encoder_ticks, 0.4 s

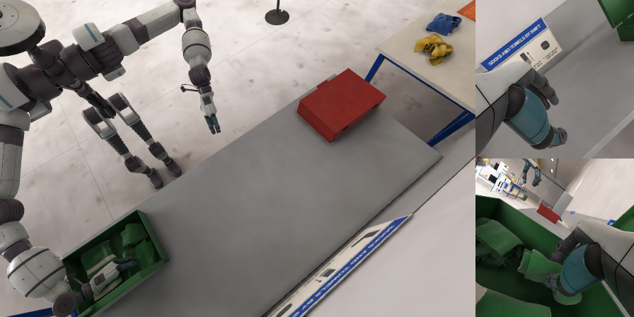R joints 90 38 -92 46 -20 74 73, 819 -230 874, 0 51 -86, 0 86 51, 2, tips 23 45 154, 33 70 155, 5 66 155. L joints 126 107 -118 133 57 -31 24, 519 444 1025, 30 -7 -95, -92 25 -31, 48, tips 21 -24 154, 30 -92 155, 6 -93 155. Torso joints 499. Base. Camera 1151 234 1988, -38 19 -90, 58 81 -7
3074,2475,1006,2576,1816,2886,2880,2,23,45,154,33,70,155,5,66,155,3476,3271,706,3558,2701,1700,2322,48,21,-24,154,30,-92,155,6,-93,155,499,0,0,2048

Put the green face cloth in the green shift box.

3068,2468,1008,2558,1817,2896,2871,0,25,79,139,29,49,146,6,55,149,3476,3270,706,3558,2701,1700,2322,49,21,-23,154,30,-93,155,6,-93,155,499,0,0,2048
